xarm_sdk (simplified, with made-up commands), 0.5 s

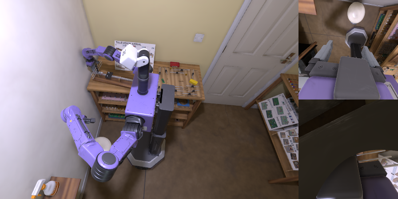R 615 -453 109, 0 0 -100, -13 -99 0, 8. L 380 251 323, 0 0 -100, 0 -100 0, 94. Base. Camera -23 563 1233, 3 -56 -83, -99 -13 6
right.set_servo_cartesian([614.6, -453.1, 109.0, 179.9, 0.0, -7.3])
right.set_gripper_position(69)
left.set_servo_cartesian([379.5, 250.9, 322.5, 179.8, 0.2, 0.0])
left.set_gripper_position(850)
base.move(0.0, 0.0, 0.0)

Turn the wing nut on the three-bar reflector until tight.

right.set_servo_cartesian([614.7, -453.2, 108.9, 179.9, 0.1, -40.9])
right.set_gripper_position(80)
